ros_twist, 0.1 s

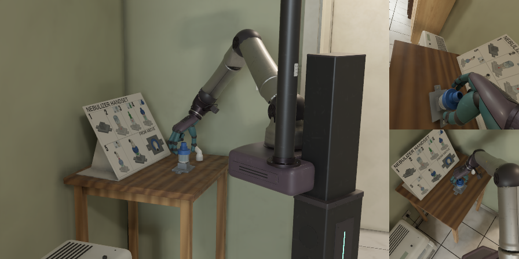R 621 -54 82, 1 -1 -100, 19 98 0, 62, tips 15 8 125, 23 85 126, 6 85 125, -10 40 66, -22 39 59. Camera -920 1175 589, 75 -63 -21, -64 -77 1

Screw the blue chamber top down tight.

twist: {linear: {x: -0.006, y: 0.002, z: -0.003}, angular: {x: -0.03, y: -0.01, z: 1.85}}
gripper: {position: 0.054}
thumb: {thumb_x: 0.000, thumb_y: 0.000, thumb_z: 0.000}
index: {index_x: 0.000, index_y: -0.010, index_z: 0.000}
middle: {middle_x: 0.000, middle_y: 0.000, middle_z: 0.000}
ring: {ring_x: 0.000, ring_y: 0.000, ring_z: 0.000}
little: {little_x: 0.000, little_y: 0.000, little_z: 0.000}
